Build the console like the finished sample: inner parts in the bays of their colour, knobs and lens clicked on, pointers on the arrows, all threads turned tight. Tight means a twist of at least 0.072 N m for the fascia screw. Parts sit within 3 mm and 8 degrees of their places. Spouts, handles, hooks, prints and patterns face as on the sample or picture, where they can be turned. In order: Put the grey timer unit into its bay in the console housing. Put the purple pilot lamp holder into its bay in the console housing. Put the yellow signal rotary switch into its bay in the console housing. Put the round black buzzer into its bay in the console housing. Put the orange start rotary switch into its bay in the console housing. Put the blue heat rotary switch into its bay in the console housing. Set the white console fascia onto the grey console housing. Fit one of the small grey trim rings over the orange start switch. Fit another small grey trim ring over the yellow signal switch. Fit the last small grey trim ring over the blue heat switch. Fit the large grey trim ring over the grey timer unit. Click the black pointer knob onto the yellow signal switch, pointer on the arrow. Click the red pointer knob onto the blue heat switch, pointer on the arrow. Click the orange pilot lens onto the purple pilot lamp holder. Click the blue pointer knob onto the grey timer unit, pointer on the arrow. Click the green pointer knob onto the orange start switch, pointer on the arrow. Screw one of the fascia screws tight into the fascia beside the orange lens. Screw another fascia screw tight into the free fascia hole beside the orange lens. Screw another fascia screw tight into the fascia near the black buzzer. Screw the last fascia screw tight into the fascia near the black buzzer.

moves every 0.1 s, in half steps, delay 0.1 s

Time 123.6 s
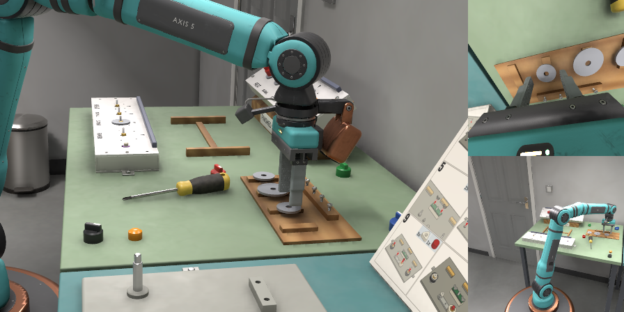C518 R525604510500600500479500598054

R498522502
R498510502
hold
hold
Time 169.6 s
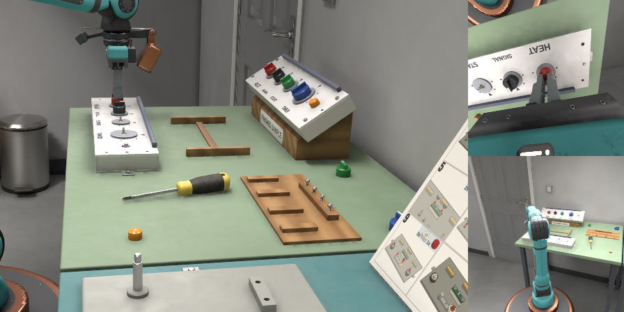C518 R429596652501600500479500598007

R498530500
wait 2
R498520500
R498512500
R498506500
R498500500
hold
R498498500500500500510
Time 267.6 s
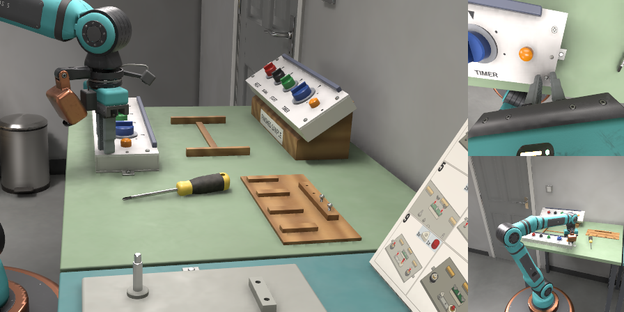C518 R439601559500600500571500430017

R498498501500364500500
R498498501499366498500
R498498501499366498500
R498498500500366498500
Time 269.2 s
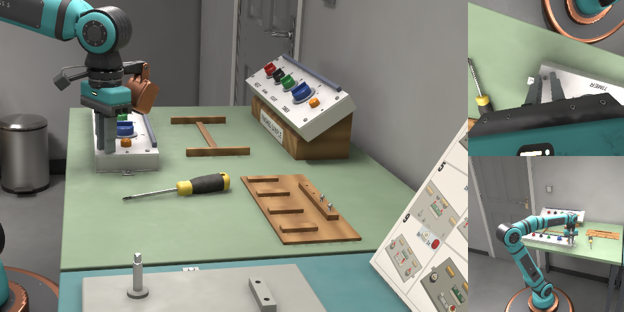C518 R439601559500600500419500559017

R497498499500364500500
R497498499500364500500
R498498500500366500500
R498498500500366500500
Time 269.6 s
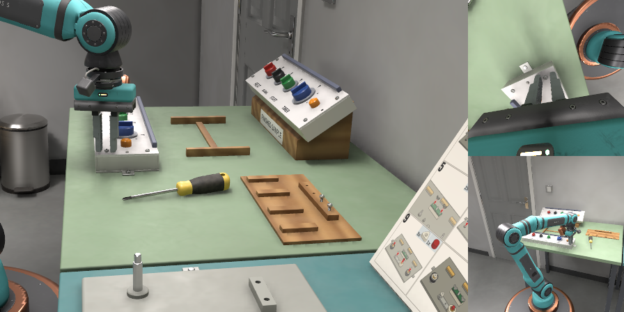C518 R439601559500600500400500491017

R498498501500376500500
R498498499500392500500
R499498502500420500500
R500500500500448500483
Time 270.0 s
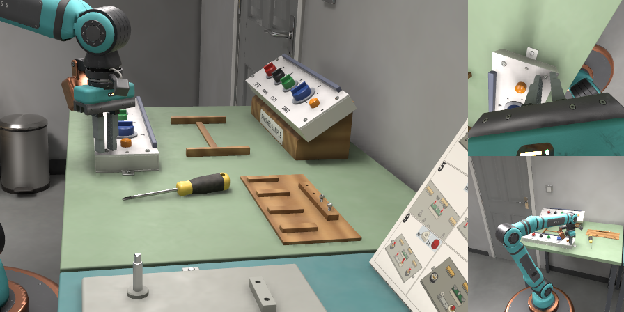C518 R439601559501600500440500420017

R498500501500474500500
hold
hold
hold
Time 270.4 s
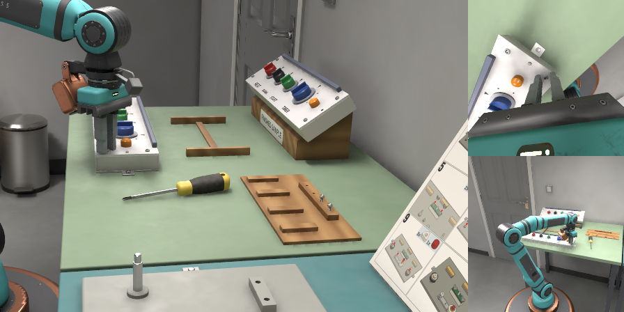C518 R439601559500600500454500411017

R498498501500500500500
hold
R500498500500520500500
R500498500500554500500
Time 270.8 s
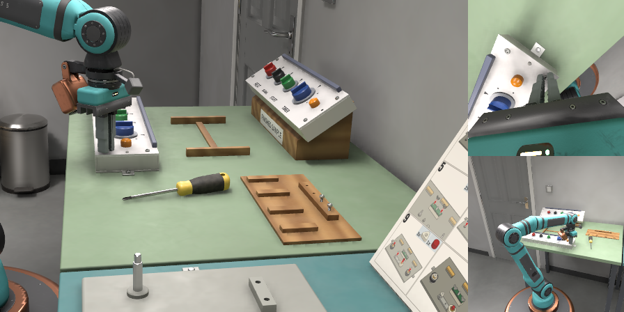C518 R439601559500600500454500411008

R500498500500590500500
R500498500500616500500
R499498499500630500500
R498498499500634500500
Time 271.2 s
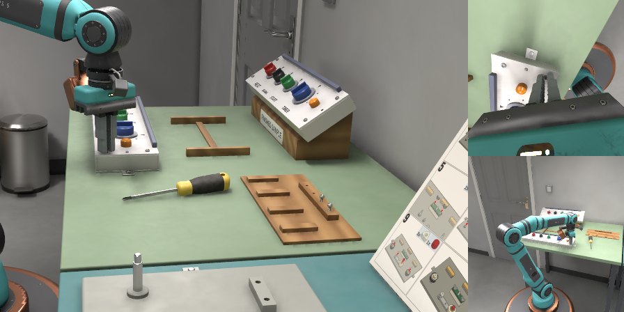C518 R439601559500600500414500448008

R498498499500636500500
R498498500500636500500
R498498500500636500500
R496498499500636500500
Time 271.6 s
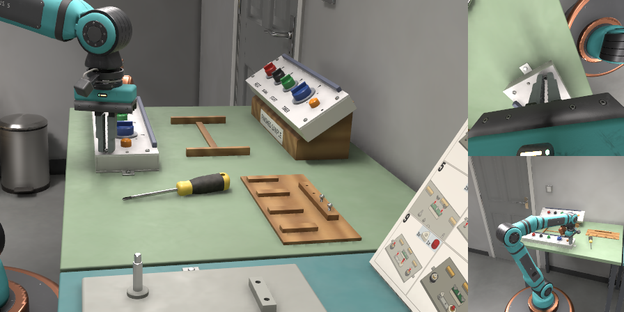C518 R439601559500600500404500528008

R496498500500636500500
R496498501500636500500
R496498499500636500500
R496498500500636500500
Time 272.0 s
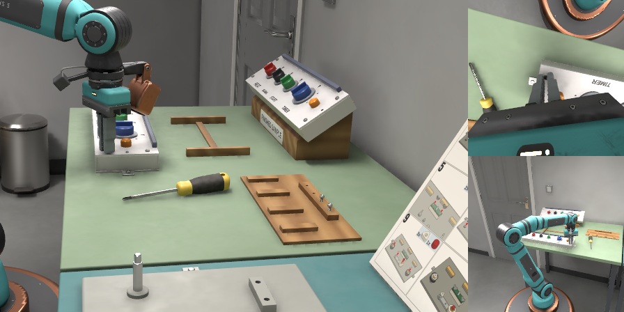C518 R439601559500600500456500590008

R496498500499638502500
R496498501500636502500
R496498500500636502500
R496498501500636500500
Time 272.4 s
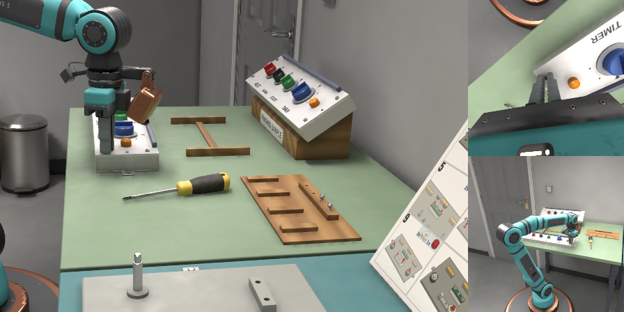C518 R439601559500600500536500593008

R496498502500636500500
R496498501500636500500
R496498502502636501500
R496498503502636501500
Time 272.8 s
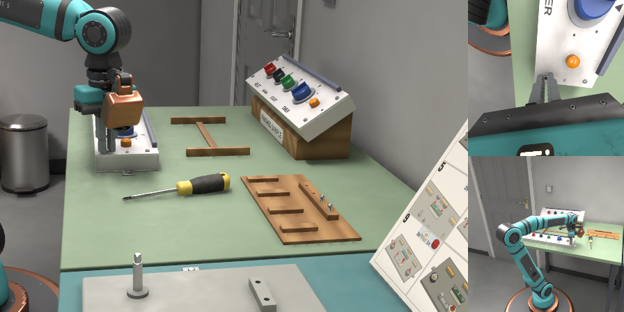C518 R439601559500600500593500536008

R497498503502638501500
R498498504500636500500
R496498503500636500500
R497498503500636500500
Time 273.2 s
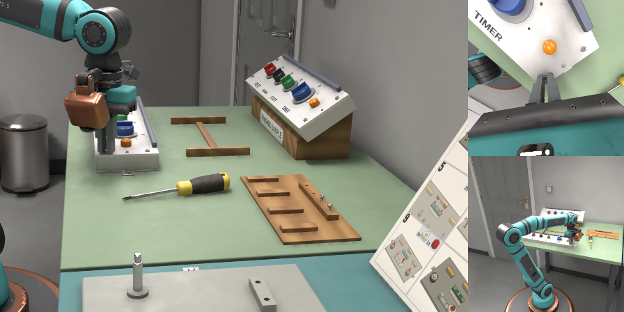C518 R439602559500600499589500455008

R497498502502636499500
R499498501501628499500
R499498502503612499500
R499498502502584501500
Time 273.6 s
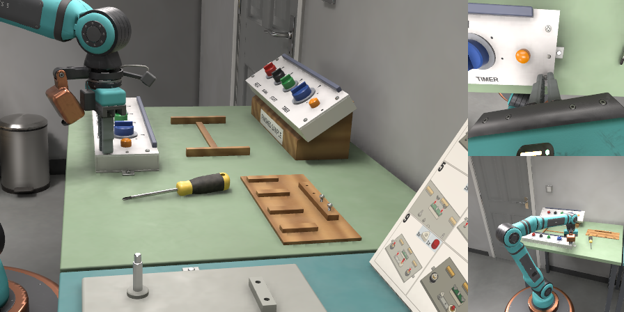C518 R439602559500600499530499405008

R500498502502548500500
R498498502500520500500
hold
hold
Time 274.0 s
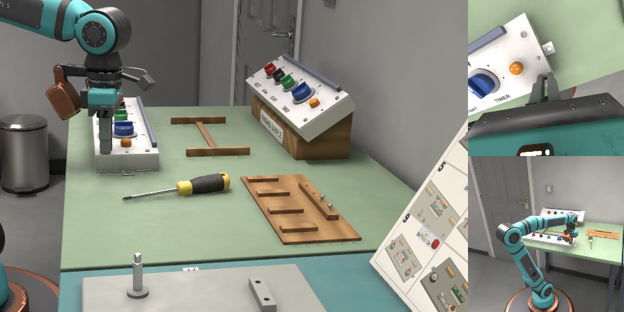C518 R439602559500600500501500400008

hold
R498498502500500500510
hold
hold
R500498500
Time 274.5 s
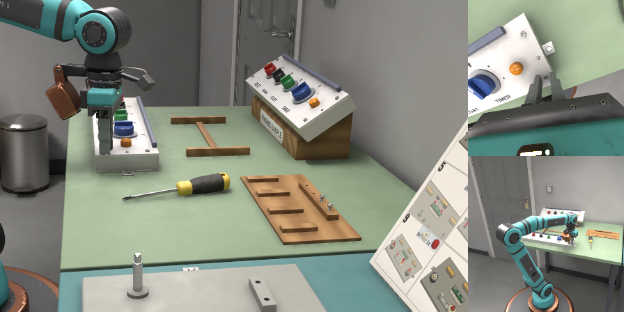C518 R439602559500600500500500400018

R500498500500484500500
R500498500500452500500
R498498500500416500500
R498498500500388500500
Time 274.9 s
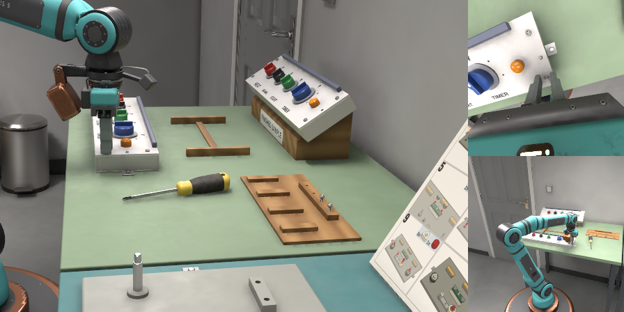C518 R439601559500600500524500403018

R498498500500374500500
R498498499500368500500
R498498499500366500500
R497498500500366500500
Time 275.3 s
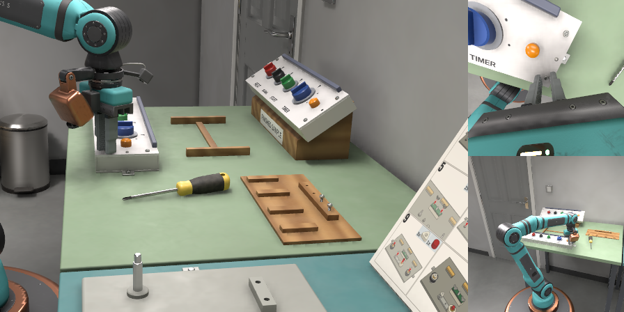C518 R439601559500600500580500439018

R498498501500366500500
R498498501500364500500
R498498500500364500500
R498498500500364498500
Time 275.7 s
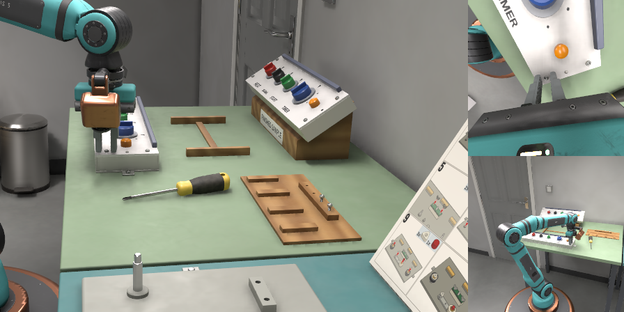C518 R439601559499600500596501527018

R498498499501366498500
R497498501501366498500
R499498502500366500500
R498498501500366500500
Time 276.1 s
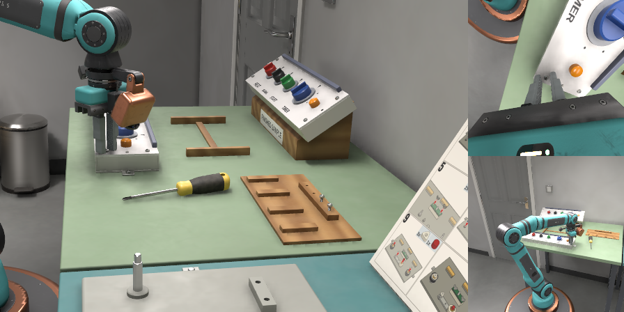C518 R439601559500600500546500589018

R500498500500366500500
R498498499500366500500
R498498500500364500500
R498498500500364500500
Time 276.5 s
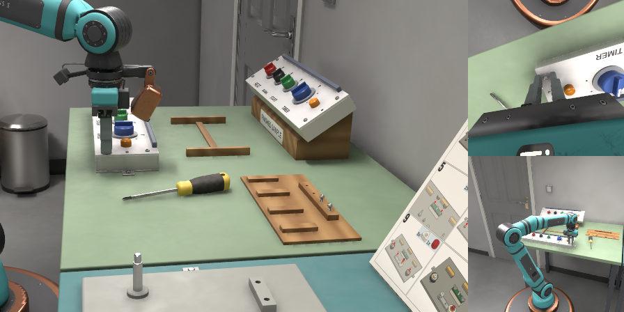C518 R439601559500600500476500597018

R498498499500364500500
R498498499500366500500
R497498500501366501500
R498498501501366502500
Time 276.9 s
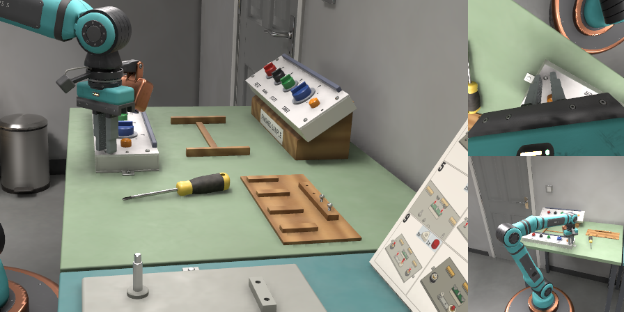C518 R439601559500600500408500539018

R500498500500366500500
R500498500500366500500
R498498500500366500500
R498498500500370500500
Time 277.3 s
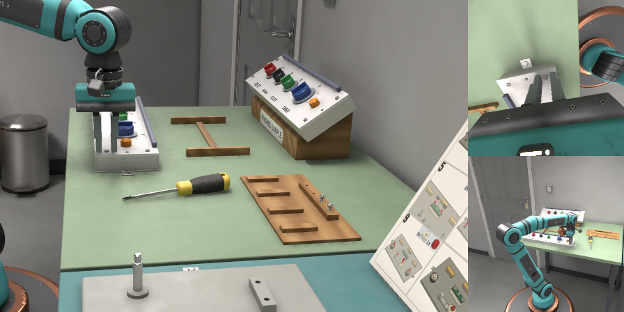C518 R439601559500600500409500460018

R498498499500384500500
R499498502500408500500
R499498501500438500500
R498498501500464500482
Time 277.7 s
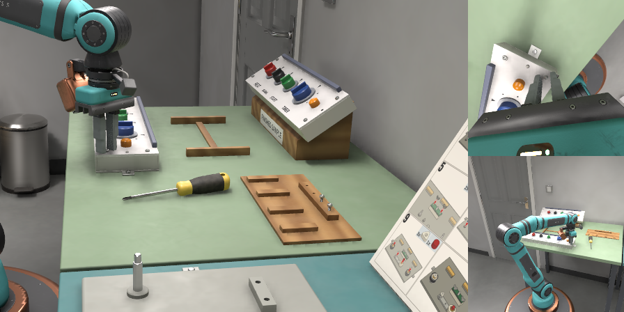C518 R439601559500600500445500417018

R497498499500482500500
hold
hold
R498498501500512500500
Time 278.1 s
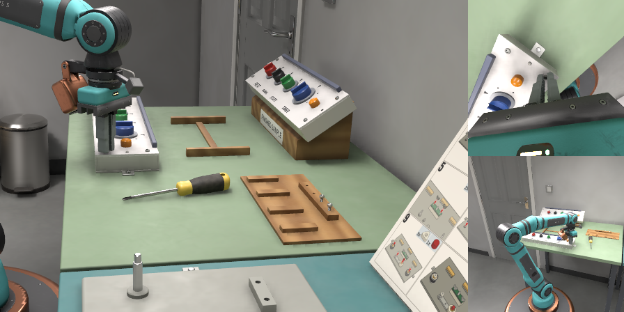C518 R439601559500600500455500411007

R498498501500542500500
R498498501500576500500
R498498501500608500500
R498498501500624500500
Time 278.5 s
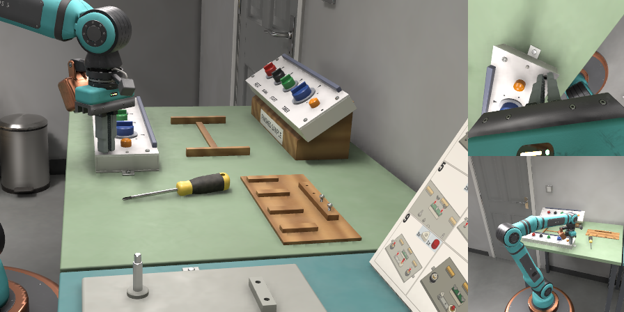C518 R439601559500600500425500434007

R497498500500634500500
R498498499500636500500
R498498499500636500500
R498498500500636500500
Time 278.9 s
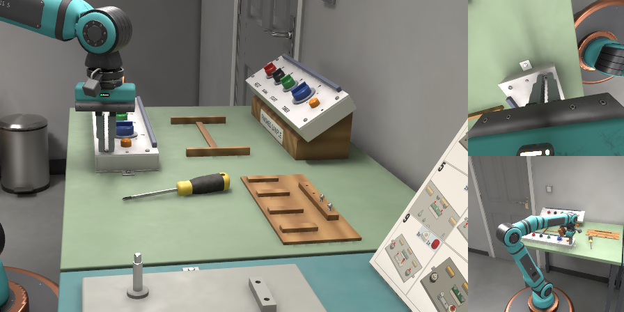C518 R439601559500600500400500510007

R498498500500636500500
R497498499500636500500
R497498499500636500500
R497498500500636500500
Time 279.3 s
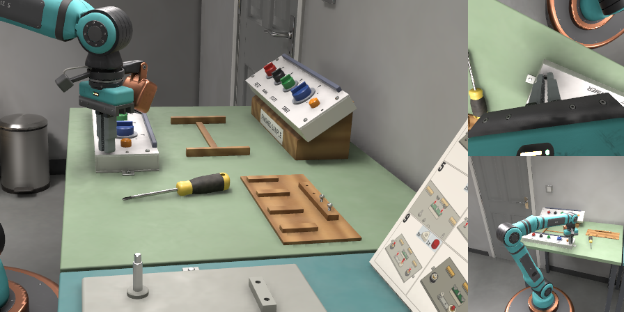C518 R439601559500600500440500580007

R497498500500636500500
R496498500500636500500
R496498501500636500500
R496500500500636500500
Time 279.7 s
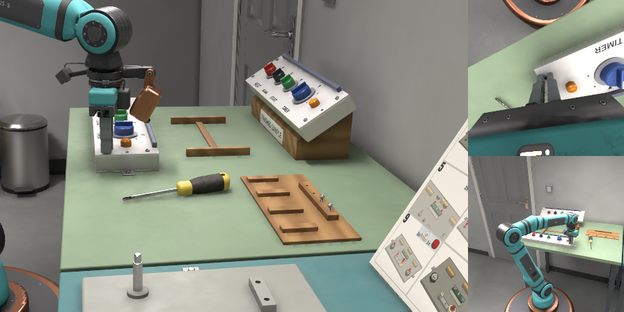C518 R439601559500600500508500600007

R496500501500636500500
R496500502499636503500
R497500502499636503500
R496500502500636503500
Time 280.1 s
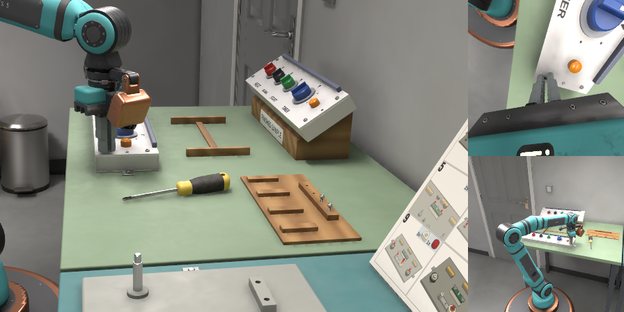C518 R439601559500600500585500553008

R496500502500638500500
R497500501500638500500
R498500502500636500500
R498500502500636500500
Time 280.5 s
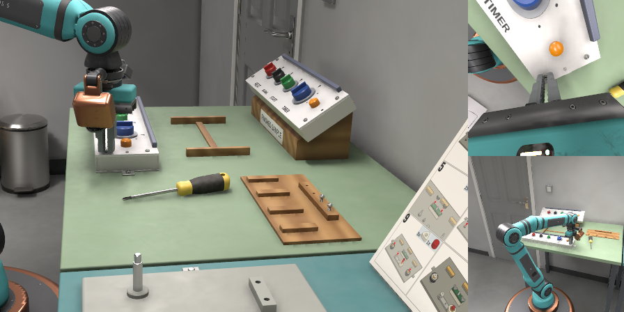C518 R439601559500600500596500472008

R499500502500636500500
R498500501500636500500
R498500501502634499500
R499500502501618498500
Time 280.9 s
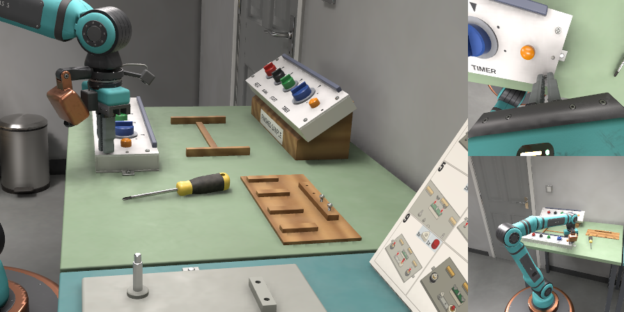C518 R439601559500600499545499411008

R499500502502598501500
R499500502502562501500
hold
hold
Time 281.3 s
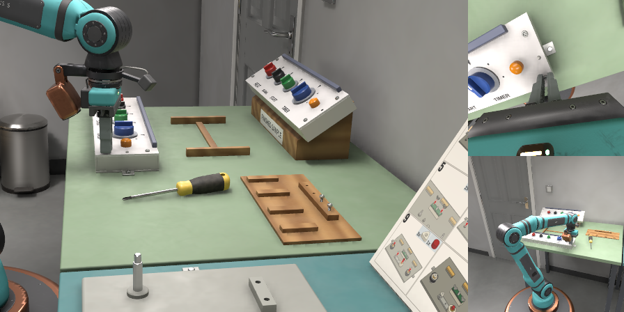C518 R439601559500600500501500400008

hold
hold
R498500500500500500510
hold
hold
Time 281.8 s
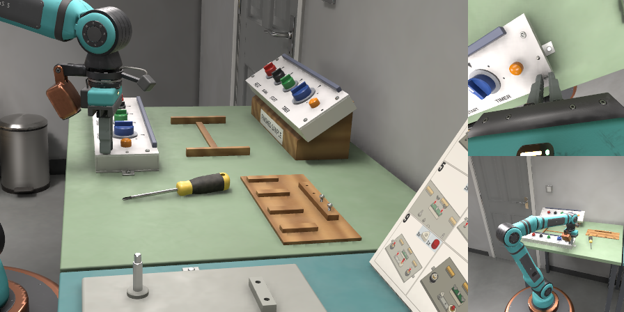C518 R439602559500600500500500400018

hold
R500498502500480500500
R500498502500448500500
R498498500500414500500
R498498500500388500500
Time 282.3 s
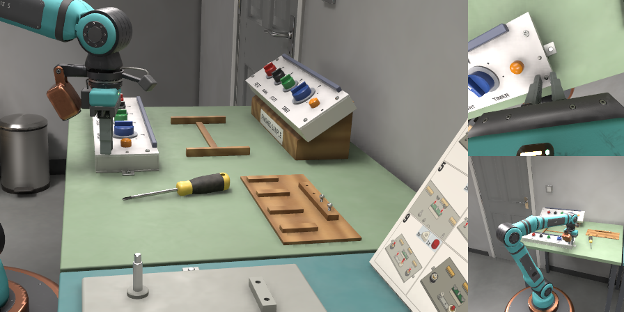C518 R439602559500600500518500402018

R498496499501374498500
R497498501501366498500
R497498500500364500500
R497498500500364500500
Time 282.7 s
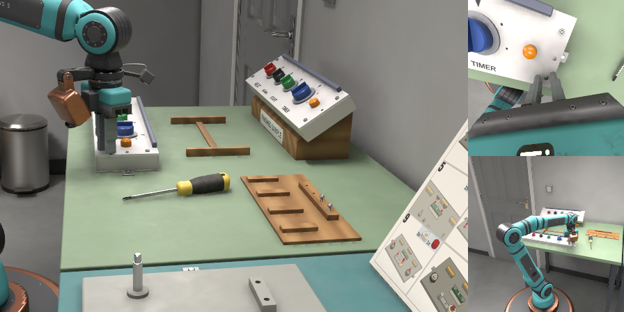C518 R439602559500600500581500441018

R500498500500366500500
R500498500500366500500
R498498500500366498500
R498498500500364498500
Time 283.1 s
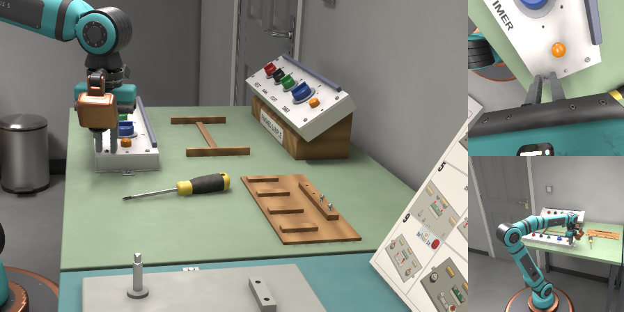C518 R439602559499600500598500519018

R498498501501366498500
R497498501500366500500
R497498500500366500500
R497498500500364500500
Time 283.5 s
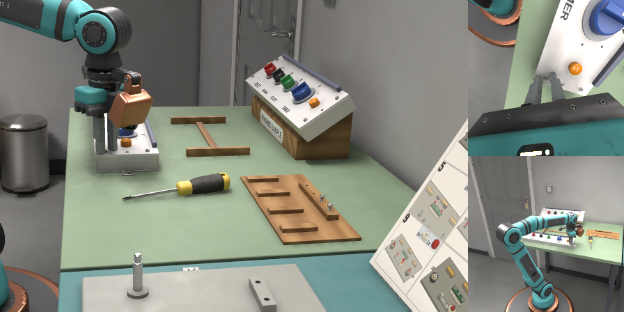C518 R439601559500600500553500585018

R500498500500364500500
R500498500500366500500
R500498500500366500500
R498498500500366500500
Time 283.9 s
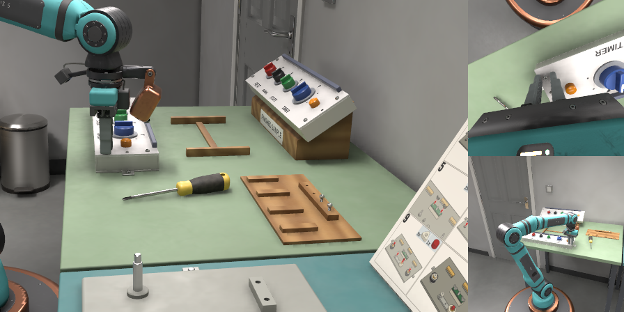C518 R439601559500600500474500597018

R498498499500366500500
R497498501500366500500
R497498500501366501500
R497496499501364502500
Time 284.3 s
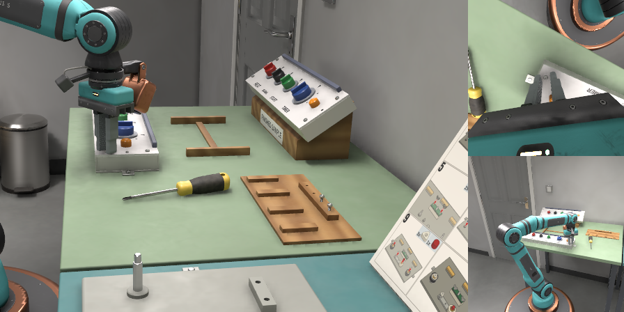C518 R439601559500600499417500556018

R498496501502364499500
R500498500502364500500
R498498500500366500500
R498498500500372500500
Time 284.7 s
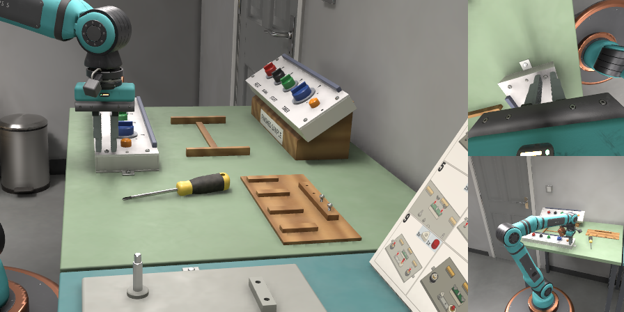C518 R439601559500600500406500467018

R498498499500388500500
R499498502500410500500
R500498500500440500500
R498498501500466500482
